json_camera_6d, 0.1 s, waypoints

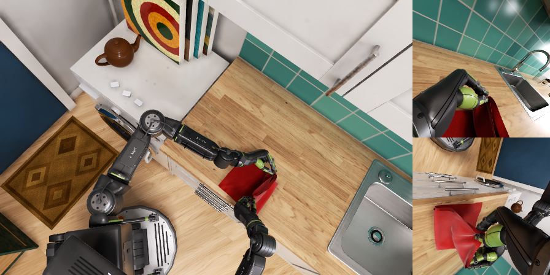R 173 246 1044, 45 -46 76, -88 -10 46, 0, tips 15 39 125, 23 50 125, 8 51 127, -10 43 56, -22 42 51. L 268 132 1088, 68 67 29, -61 74 -29, 0, tips 16 -38 126, 24 -49 125, 8 -50 127, -10 -43 56, -22 -42 51. Camera 2083, 10 -29 -95
{"right": {"position": [0.173, 0.246, 1.044], "rotation": [0.135, 0.880, 0.455, -0.884, -0.100, 0.456], "gripper": 0.000, "thumb": [0.015, 0.039, 0.125], "index": [0.023, 0.050, 0.125], "middle": [0.008, 0.051, 0.127], "ring": [-0.010, 0.043, 0.056], "little": [-0.022, 0.042, 0.051]}, "left": {"position": [0.268, 0.132, 1.088], "rotation": [0.405, -0.018, -0.914, -0.611, 0.738, -0.286], "gripper": 0.000, "thumb": [0.016, -0.038, 0.126], "index": [0.024, -0.049, 0.125], "middle": [0.008, -0.050, 0.127], "ring": [-0.010, -0.043, 0.056], "little": [-0.022, -0.042, 0.051]}}

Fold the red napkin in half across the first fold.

{"right": {"position": [0.136, 0.227, 1.078], "rotation": [0.394, 0.871, 0.294, -0.805, 0.173, 0.567], "gripper": 0.000, "thumb": [0.016, 0.056, 0.119], "index": [0.022, 0.044, 0.123], "middle": [0.006, 0.040, 0.121], "ring": [-0.010, 0.043, 0.056], "little": [-0.021, 0.041, 0.051]}, "left": {"position": [0.230, 0.114, 1.124], "rotation": [0.420, -0.007, -0.907, -0.611, 0.737, -0.289], "gripper": 0.000, "thumb": [0.016, -0.057, 0.119], "index": [0.022, -0.042, 0.123], "middle": [0.006, -0.041, 0.122], "ring": [-0.010, -0.043, 0.056], "little": [-0.021, -0.041, 0.051]}}
